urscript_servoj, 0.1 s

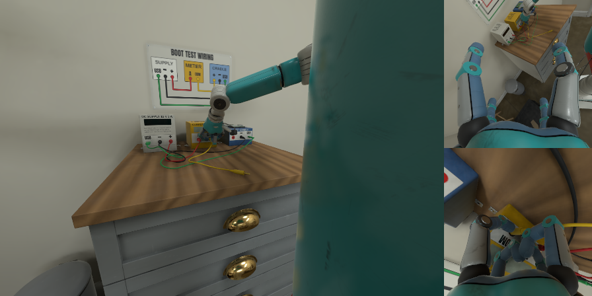R joints 61 94 -72 98 59 -55 -17, 517 -605 39, 49 -39 -78, 62 79 0, 18, tips 0 -16 111, 13 0 74, 0 16 111, 1 0 73. L joints 87 58 -15 106 -68 86 -65, 385 127 428, 26 -79 -55, -87 -45 23, 126, tips 0 73 123, 73 0 123, 0 -73 123, -73 0 123. Torso joints 406. Base. Head -58 13. Camera 127 -79 156, 52 -83 -23, -85 -53 0
servoj([1.0589, 1.6420, -1.2483, 1.7038, 1.0361, -0.9671, -0.3028]) # right
rq_move(218) # right
set_thumb([0.000, -0.016, 0.111]) # right
set_index([0.013, 0.000, 0.074]) # right
set_middle([0.000, 0.016, 0.111]) # right
set_ring([0.001, 0.000, 0.073]) # right
servoj([1.5169, 1.0125, -0.2610, 1.8458, -1.1944, 1.4946, -1.1306]) # left
rq_move(0) # left
set_thumb([0.000, 0.073, 0.123]) # left
set_index([0.073, 0.000, 0.123]) # left
set_middle([0.000, -0.073, 0.123]) # left
set_ring([-0.073, 0.000, 0.123]) # left
set_torso([0.406])
set_base([0.000, 0.000, 0.0000])
set_head([-1.0113, 0.2302])

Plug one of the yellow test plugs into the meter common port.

servoj([1.0617, 1.6632, -1.2421, 1.7358, 1.0426, -0.9812, -0.2949]) # right
rq_move(222) # right
set_thumb([0.000, -0.015, 0.111]) # right
set_index([0.107, 0.000, 0.097]) # right
set_middle([0.000, 0.015, 0.111]) # right
set_ring([-0.114, 0.000, 0.085]) # right
set_head([-1.0098, 0.2303])
